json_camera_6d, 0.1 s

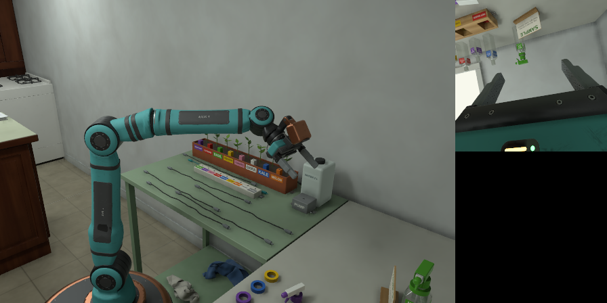R 247 57 1154, 58 73 -36, 72 -25 65, 106. Base. Camera 816, 1 -93 -37
{"arm": {"position": [0.247, 0.057, 1.154], "rotation": [-0.379, 0.639, 0.669, 0.719, -0.252, 0.648], "gripper": 0.106}, "base": [0.000, 0.000, 0.000]}

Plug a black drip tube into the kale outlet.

{"arm": {"position": [0.262, 0.073, 1.130], "rotation": [-0.385, 0.632, 0.672, 0.719, -0.251, 0.648], "gripper": 0.106}, "base": [0.000, 0.000, 0.000]}
